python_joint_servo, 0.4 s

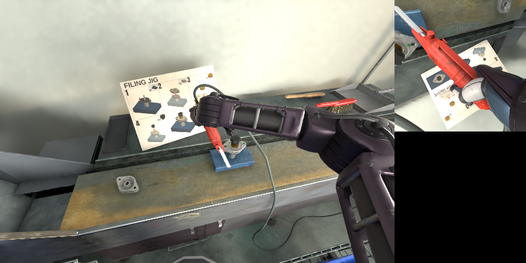R joints 93 4 -95 95 44 -64 -45, 556 155 223, 96 -5 -28, -17 71 -68, 0, tips 31 47 86, 22 45 98, 5 26 78, -7 24 79, -16 31 77. Torso joints 594. Base. Head 22 45. Camera 128 29 573, 66 26 -71, 37 -93 0
arm.servo_j([1.619, 0.073, -1.659, 1.661, 0.773, -1.123, -0.786])
arm.gripper.move(0.000)
arm.move_thumb(0.031, 0.047, 0.086)
arm.move_index(0.022, 0.045, 0.098)
arm.move_middle(0.005, 0.026, 0.078)
arm.move_ring(-0.007, 0.024, 0.079)
arm.move_little(-0.016, 0.031, 0.077)
torso.move(0.594)
base.move(0.000, 0.000, 0.000)
head.move(0.376, 0.787)

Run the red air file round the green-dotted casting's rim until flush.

arm.servo_j([1.624, 0.072, -1.656, 1.658, 0.788, -1.126, -0.794])
arm.move_thumb(0.032, 0.064, 0.071)
arm.move_index(0.018, 0.036, 0.094)
arm.move_middle(0.005, 0.024, 0.072)
arm.move_ring(-0.007, 0.023, 0.078)
arm.move_little(-0.014, 0.027, 0.072)
head.move(0.375, 0.787)
